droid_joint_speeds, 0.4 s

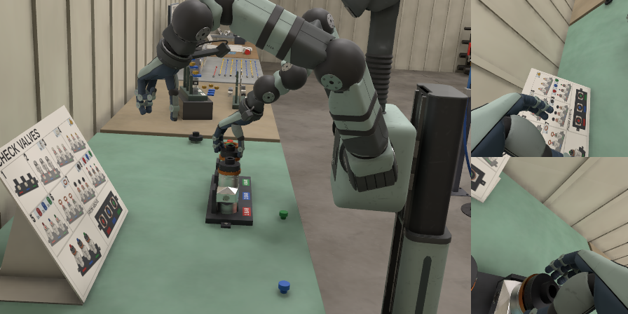R joints 156 -4 64 115 68 -25 45, 406 -17 139, 0 -1 -100, 89 -46 0, 57, tips 12 4 104, 18 74 106, 3 74 105, -10 74 102. L joints 162 36 28 65 59 -61 -90, 504 350 314, -1 0 -100, -82 57 1, 66, tips 13 0 105, 20 -79 106, 5 -78 106, -8 -34 55. Torso joints 622. Base. Camera 257 1372 547, 9 -95 -29, -99 -11 5

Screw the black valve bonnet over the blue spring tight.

[-0.10, 0.87, -0.12, 0.45, -0.82, 0.67, -1.85, 0.29, 0.000, 0.000, 0.000, 0.000, 0.000, 0.000, 0.000, 0.000, 0.000, 0.000, 0.000, 0.000, -0.01, 0.00, -0.01, -0.01, -0.01, -0.01, -0.01, 0.18, 0.000, 0.000, 0.000, 0.000, 0.000, 0.000, 0.000, 0.000, 0.000, 0.000, 0.000, 0.000, 0.000, 0.000, 0.000, 0.000]
